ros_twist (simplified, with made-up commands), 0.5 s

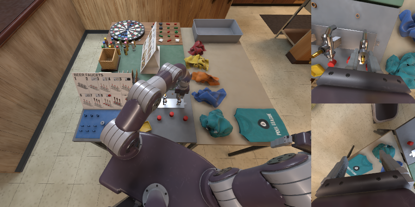R 323 -434 360, 0 0 -100, 0 100 0, 94. L 555 84 112, 0 0 -100, 36 -93 0, 29. Base. Head 25 60. Camera 3 26 918, 45 21 -87, 42 -91 0

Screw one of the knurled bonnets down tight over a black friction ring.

right_twist: {linear: {x: 0.000, y: 0.000, z: 0.000}, angular: {x: 0.00, y: 0.00, z: 0.00}}
right_gripper: {position: 0.094}
left_twist: {linear: {x: 0.000, y: 0.000, z: 0.000}, angular: {x: 0.00, y: 0.00, z: 0.44}}
left_gripper: {position: 0.023}
cmd_vel: {linear: {x: 0.000, y: 0.000}, angular: {z: 0.000}}
head: {pan: 0.00, tilt: 0.00}
